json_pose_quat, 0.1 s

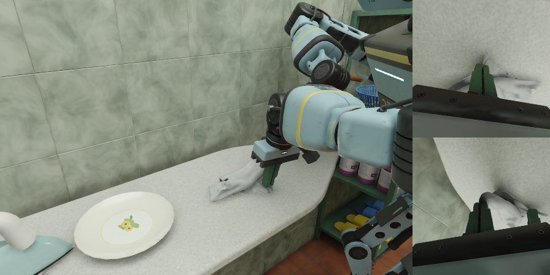R 443 51 986, 58 -9 -81, -54 71 -46, 2. L 465 191 909, 14 -11 -98, 80 60 5, 2. Camera 504 785 1287, 18 -90 -40, -98 -19 -3
{"right": {"position": [0.443, 0.051, 0.986], "rotation": [0.264, -0.350, 0.885, -0.157], "gripper": 0.002}, "left": {"position": [0.465, 0.191, 0.909], "rotation": [0.089, 0.449, 0.889, -0.020], "gripper": 0.002}}

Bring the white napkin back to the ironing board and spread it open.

{"right": {"position": [0.443, 0.051, 0.987], "gripper": 0.000}, "left": {"position": [0.466, 0.194, 0.928], "rotation": [0.088, 0.449, 0.889, -0.019], "gripper": 0.000}}
